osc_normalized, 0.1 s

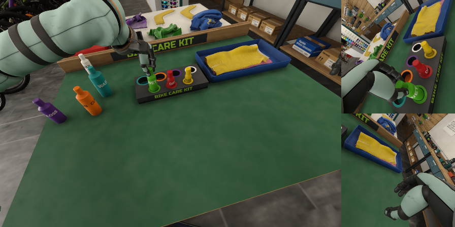R 556 -255 161, 0 0 -100, 99 -12 0, 36, tips 13 15 105, 18 64 106, 3 64 105. L 616 187 107, 0 -3 -100, -100 10 0, 11, tips 13 -27 104, 18 -51 105, 3 -50 105. Base. Camera 274 21 356, 58 20 -79, 21 -97 -9

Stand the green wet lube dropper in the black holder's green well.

[0.000, 0.000, 0.000, 0.000, 0.000, 0.000, 0.09, 0.000, 0.000, 0.000, 0.000, 0.000, 0.000, 0.000, 0.000, 0.000, 0.000, 0.000, -0.018, 0.000, 0.000, 0.000, 1.00, 0.000, 0.000, 0.000, 0.000, 0.000, 0.000, 0.000, 0.000, 0.000, 0.000, 0.000, 0.000]
